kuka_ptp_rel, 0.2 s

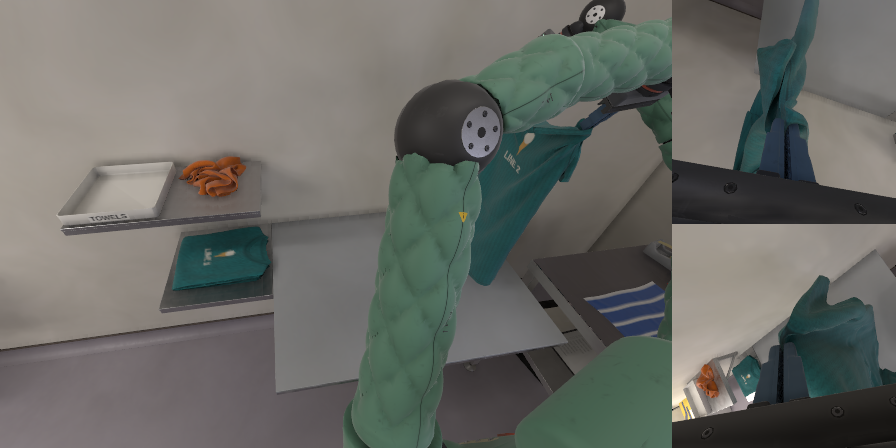R joints 121 38 -85 58 -70 88 49, 954 -330 676, 44 40 -81, -24 -81 -53, 2. L joints 151 -4 -105 74 124 -84 82, 630 -307 679, 50 0 -86, -13 99 -8, 3. Torso joints 611. Base. Camera 33 324 966, 73 -9 -67, -10 -99 2

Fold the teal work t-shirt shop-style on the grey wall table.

R: PTP_REL {A1 0.95, A2 -1.21, A3 0.68, A4 -2.92, A5 0.42, A6 0.89, A7 -2.80}
R: GRIP(0.0)
L: PTP_REL {A1 0.73, A2 -1.63, A3 0.20, A4 -4.01, A5 0.61, A6 -1.44, A7 -0.42}
L: GRIP(2.3)
